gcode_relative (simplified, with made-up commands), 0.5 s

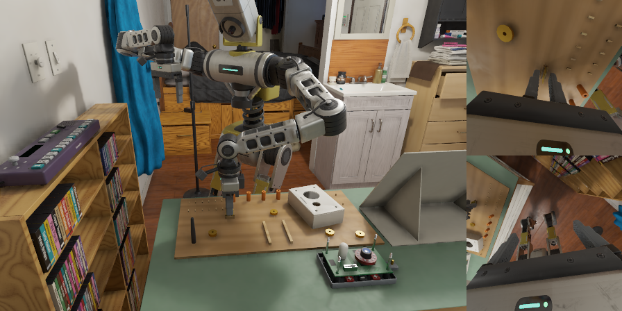R 320 -118 327, 0 0 -100, 0 -100 0, 110. L 407 236 43, 0 0 -100, -71 -70 0, 19. Base. Camera 1013 748 569, -71 -58 -40, -63 78 0

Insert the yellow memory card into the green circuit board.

T2 G91 G1 X-0.1 Y-0.1 Z8.8 A0.0 B0.0 C0.0 S0.3
